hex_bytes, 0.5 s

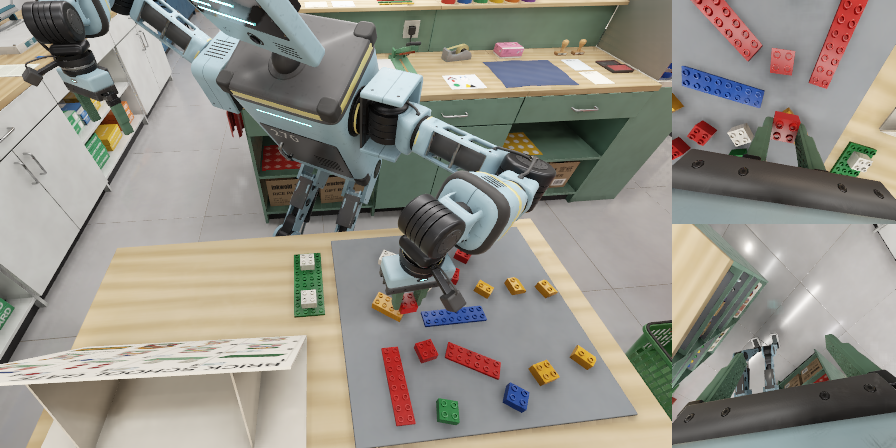R -534 405 703, 0 100 0, -87 0 49, 110. L 135 550 312, 0 100 0, -98 0 -19, 31. Base. Camera 625, 0 73 68, 100 0 0

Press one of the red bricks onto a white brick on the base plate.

8008008008008008000005D9D488257F680689BFCD800800800
